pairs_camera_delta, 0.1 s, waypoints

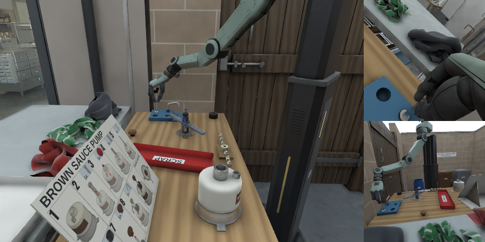R -164 -139 1463, -8 93 36, -97 1 -23, 1, tips 20 45 148, 31 66 150, 8 65 149, -14 48 78. Base. Camera 531, 1 -93 -38

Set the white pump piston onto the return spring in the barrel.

position x=+0 y=-14 z=-7 grip=-1 thumb thumb_x=+1 thumb_y=+9 thumb_z=-2 index index_x=-1 index_y=-4 index_z=-2 middle middle_x=+0 middle_y=-3 middle_z=-1 ring ring_x=+0 ring_y=+0 ring_z=-5 | base forward=+1 left=+0 turn_left=+0.0
